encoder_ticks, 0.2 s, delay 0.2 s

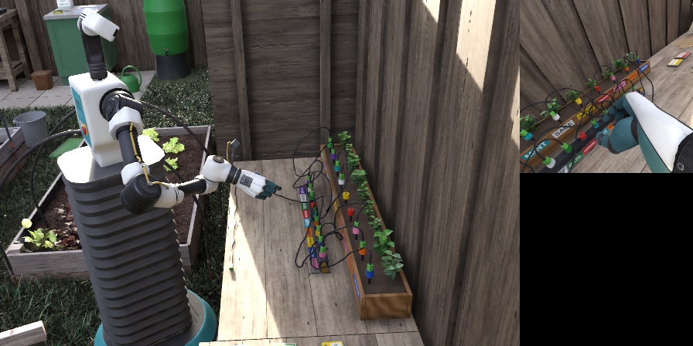R joints -34 59 121 -22 -61 161, 404 -458 173, 83 6 -55, 9 -100 3, 11, tips 16 28 124, 16 65 125, 6 43 75, -10 40 66, -21 39 60. Torso joints 420. Base. Camera -399 -1826 1066, 42 78 -47, 86 -50 -6
1666,2725,3419,1801,1357,3881,11,16,28,124,16,65,125,6,43,75,-10,40,66,-21,39,60,420,0,0,2048

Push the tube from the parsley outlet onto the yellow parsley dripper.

1660,2733,3421,1801,1355,3890,11,15,28,124,15,66,125,6,43,75,-10,40,66,-21,39,60,420,0,0,2051
